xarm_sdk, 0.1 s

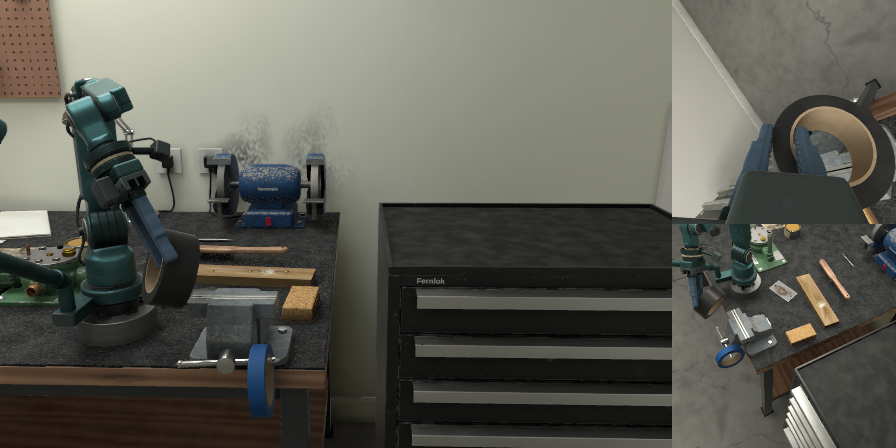R 202 -225 234, 51 -22 -83, -61 59 -53, 22. Camera 521 -980 511, -9 96 -28, 100 10 0
arm.set_servo_cartesian([201.9, -225.3, 234.3, -147.6, 9.9, -128.1])
arm.set_gripper_position(231)

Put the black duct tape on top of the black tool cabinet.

arm.set_servo_cartesian([266.3, -204.3, 291.9, -137.2, -1.3, -104.4])
arm.set_gripper_position(0)
